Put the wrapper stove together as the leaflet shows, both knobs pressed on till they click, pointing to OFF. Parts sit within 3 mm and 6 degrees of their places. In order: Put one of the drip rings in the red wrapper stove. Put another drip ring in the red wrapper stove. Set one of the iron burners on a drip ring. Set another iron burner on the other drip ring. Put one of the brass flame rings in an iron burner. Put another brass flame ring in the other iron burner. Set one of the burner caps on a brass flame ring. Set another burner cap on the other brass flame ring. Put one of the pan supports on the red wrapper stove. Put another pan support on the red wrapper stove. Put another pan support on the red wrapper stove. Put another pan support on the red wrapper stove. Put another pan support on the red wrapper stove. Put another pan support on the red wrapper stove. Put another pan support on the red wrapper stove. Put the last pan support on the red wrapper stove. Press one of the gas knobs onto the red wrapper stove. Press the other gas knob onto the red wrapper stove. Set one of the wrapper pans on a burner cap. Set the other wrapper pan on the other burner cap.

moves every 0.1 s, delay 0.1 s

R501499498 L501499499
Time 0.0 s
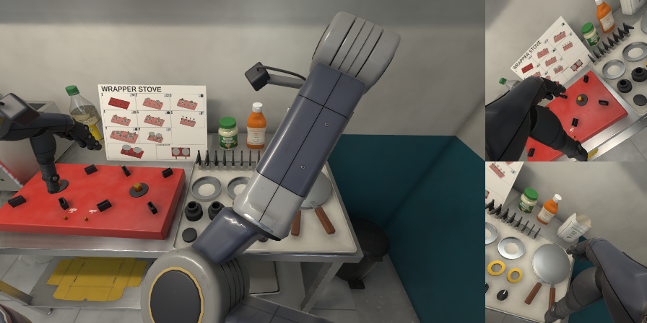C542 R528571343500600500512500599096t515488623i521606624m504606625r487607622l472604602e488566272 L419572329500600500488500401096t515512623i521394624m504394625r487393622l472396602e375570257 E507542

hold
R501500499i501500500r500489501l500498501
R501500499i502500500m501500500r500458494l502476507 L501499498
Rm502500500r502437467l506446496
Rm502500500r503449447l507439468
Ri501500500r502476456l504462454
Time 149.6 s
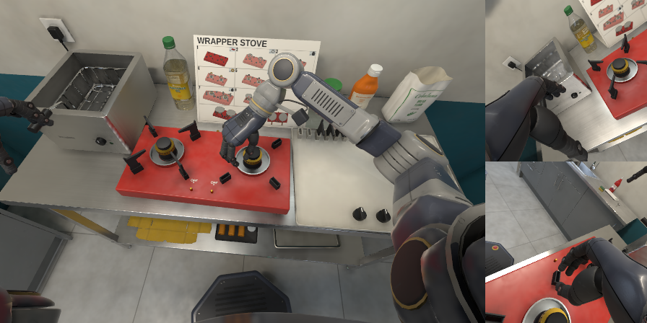C557 R499622332498599488409493459017t515531624i524563625m506563625r490540566l479539559e582593309 L393588318500600500493500400096t515512623i521394624m504394625r487393622l472396602e376581230 E493557

R529504513500531499500
R529504514500531499500
R529505514500531499500
R530505514500532499500
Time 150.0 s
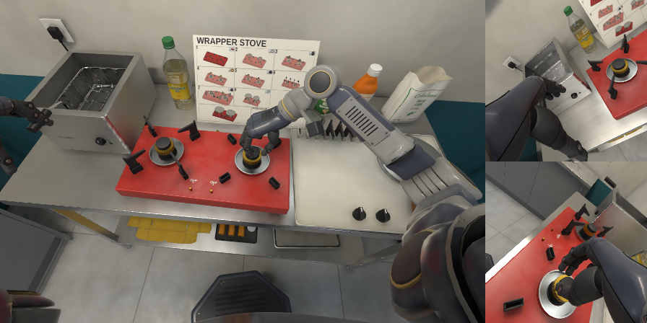C557 R509624338494599489400494499018t515531624i524563625m506563625r490540566l479539559e594598296 L393588318500600500493500400096t515512623i521394624m504394625r487393622l472396602e375581230 E493557

R530504514500532500500e515508471
R529504513500532500500
R529504513500532499500
R529504514499531499500
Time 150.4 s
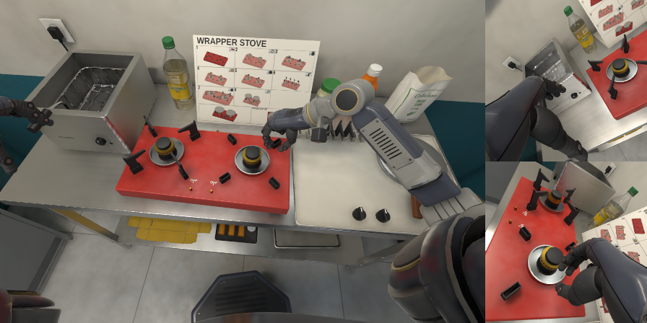C557 R524627346490599494415494552018t515531624i524563625m506563625r490540566l479539559e601602283 L393588318500600500493500400096t515512623i521394624m504394625r487393622l472396602e375581230 E493557

R529504514499531499500
R529504514500532499500
R529505514500532500500e497508487
R529504513500532500500
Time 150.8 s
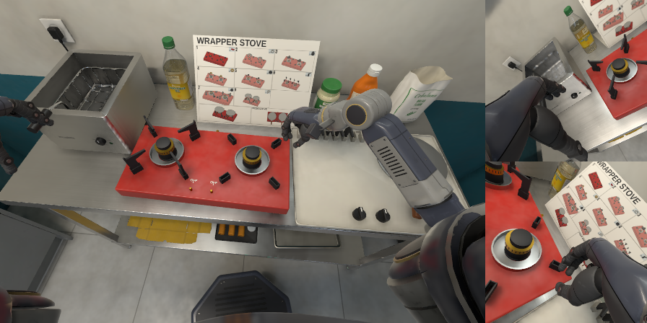C557 R537629353489599498449496586018t515531624i524563625m506563625r490540566l479539559e601607274 L393588318500600500493500400096t515512623i521394624m504394625r487393622l472396602e375581230 E493557

R529504513499532500500
R529504514499532500500
R529505514499532499500
R529505514499532499500e493504509
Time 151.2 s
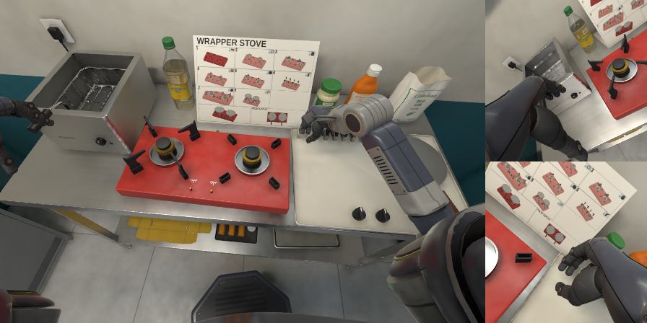C557 R548631359488599502490497599018t515531624i524563625m506563625r490540566l479539559e598611272 L393588318500600500493500400096t515512623i521394624m504394625r487393622l472396602e375581230 E493557

R529504514500532500500e494501512
R529504514500532500500e493500514
R529504514500532500500e491498518
R528504514500532500500e492496520
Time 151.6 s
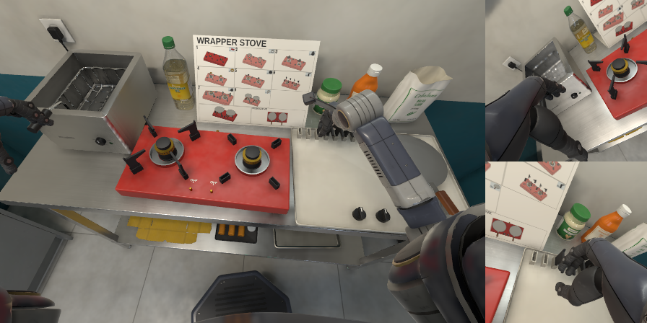C557 R563633366490599507544498590018t515531624i524563625m506563625r490540566l479539559e594612276 L393588318500600500493500400096t515512623i521394624m504394625r487393622l472396602e375581230 E493557

R528504514500532500500e492494523
R529504514500532500500e492492525
R528505514500532501500e491491526
R528504514500532501500e490489527
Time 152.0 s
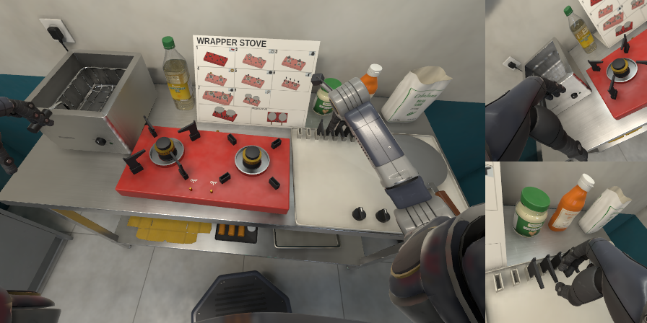C557 R575635373494599510582499558018t515531624i524563625m506563625r490540566l479539559e591610285 L393588318500600500493500400096t515512623i521394624m504394625r487393622l472396602e375581230 E493557

R528504513500531500500e489486528
R526505512500529500500
R523506511500526500500
R518506508500519500500
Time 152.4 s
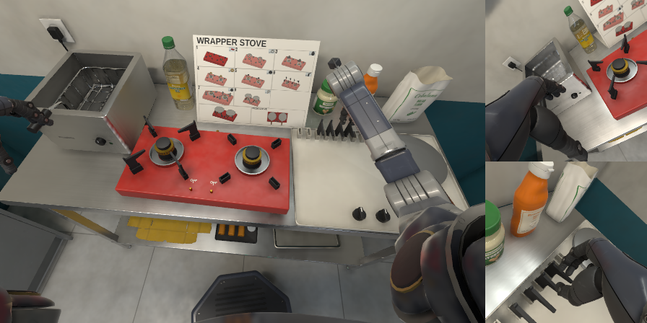C557 R588637380498599512599500514018t515531624i524563625m506563625r490540566l479539559e586604297 L393588318500600500493500400096t515512623i521394624m504394625r487393622l472396602e375581230 E493557

R512506505501513500500
R506504502
R502501499500501500500
R500499499500500500500
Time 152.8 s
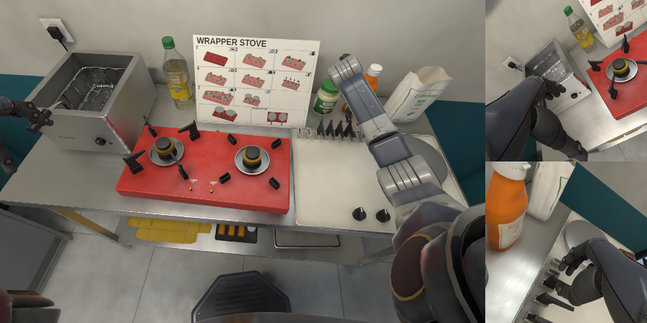C557 R593640382501599512600500492018t515531624i524563625m506563625r490540566l479539559e583601302 L393588318500600500493500400096t515512623i521394624m504394625r487393622l472396602e375581230 E493557

R500499499
R500501499
R500508499
R500514499
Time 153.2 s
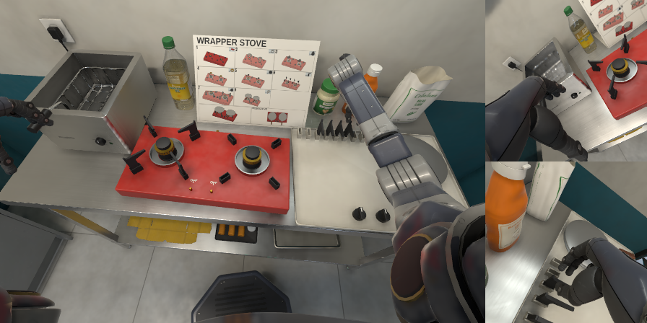C557 R593640383501599512600500492018t515531624i524563625m506563625r490540566l479539559e583601302 L393588318500600500493500400096t515512623i521394624m504394625r487393622l472396602e375581230 E493557

R501516498t501504499i500498499m500498499
R501514499t500502500i500498500m500498500
R501508499t500503500m500499500
Rt501506498i499497499m500498499r500500498l500500498
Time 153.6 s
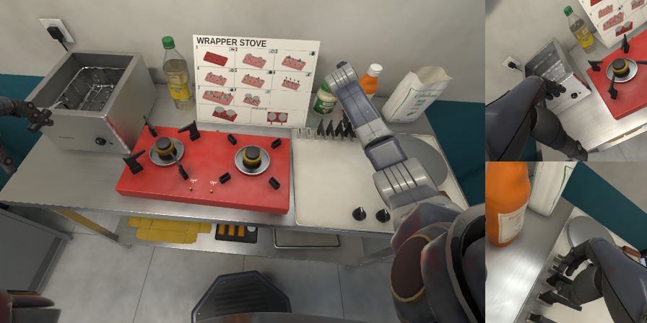C557 R593647383501599512600500492014t515533624i524562625m506562625r490540566l479539559e581603301 L393588318500600500493500400096t515512623i521394624m504394625r487393622l472396602e375581230 E493557

Rt500498500i500501500m500501500r499500500l501500500
Rt500501500i500499500m500499500
Rt499498502m500499501r500500501l500500501
R500500499t500501501i500496501m500496501
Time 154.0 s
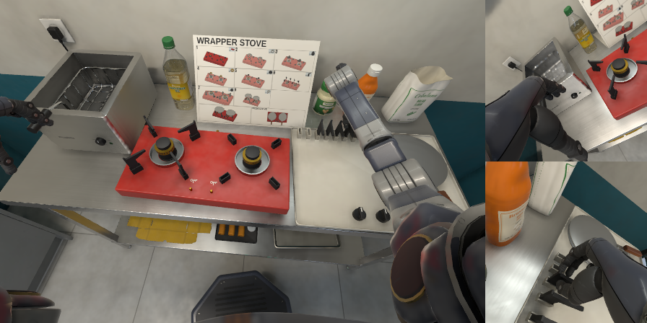C557 R593648383501599512600500492012t515534624i523561625m506561625r490540566l479539559e581603301 L393588318500600500493500400096t515512623i521394624m504394625r487393622l472396602e375581230 E493557

Rt500503500i500496500
Rt500505500i500495500m500495500
Ri500494500m500495500
Rt500504500i500495500m500495500
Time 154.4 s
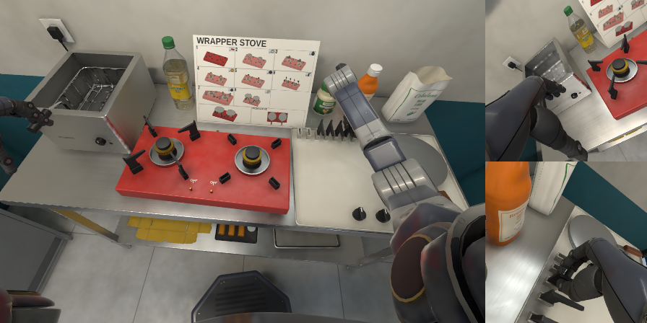C557 R593648383501599512600500492005t515537624i524557626m506557626r490540566l478539559e581603301 L393588318500600500493500400096t515512623i521394624m504394625r487393622l472396602e375581230 E493557

Rt500502499i500499499m500499499
Rt501507497i499498498m500498498r500500499l501500499
Rt501511496i499496498m500497497r500500497l501500497
Rt501511496i499495498m500495497
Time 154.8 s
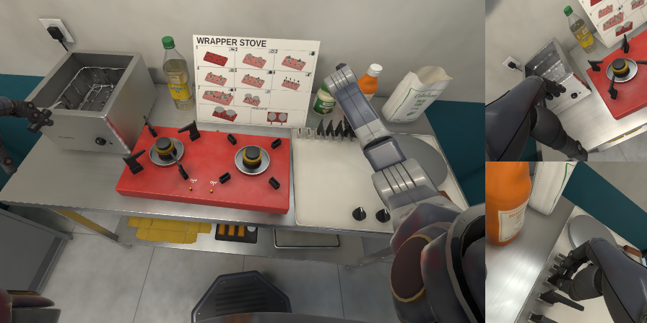C557 R593648383501599512600500492003t515538624i524556625m506556625r490540565l479539559e581603301 L393588318500600500493500400096t515512623i521394624m504394625r487393622l472396602e375581230 E493557

Rr500500497
R501497498i499494498r500500497l501500498
R501489498l501500498
R500482499r500500497l500500498
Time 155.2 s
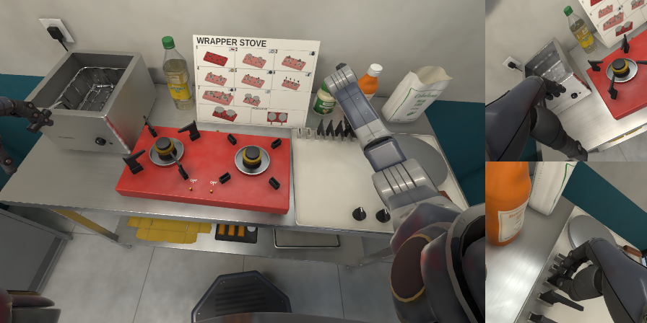C557 R593647382501599512600500492002t515539624i524555625m507556625r490540561l479539556e581603301 L393588318500600500493500400096t515512623i521394624m504394625r487393622l472396602e375581230 E493557

R500480499r500500497l500500498e504491505
R500481499
R501488499r500501498l500501498
hold
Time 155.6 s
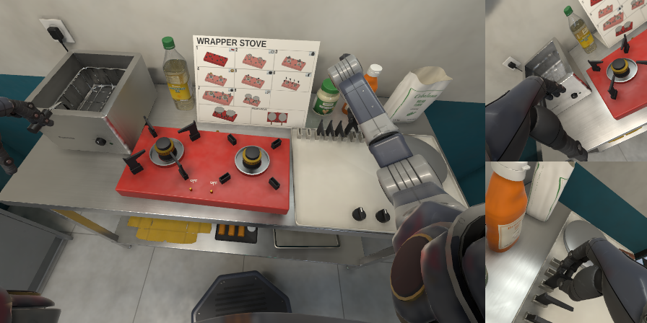C557 R593639382501599512600500492002t515539624i524555625m507556625r490540559l479539553e583601302 L393588318500600500493500400096t515512623i521394624m504394625r487393622l472396602e375581230 E493557

hold
Rm499495498r499501499l500501499
R500497499t502515495i498493497m499493497
R499489498t504530485i496485493m499486492l500501500
R497478497500498500500t507544472i494477488m498478487r500501500
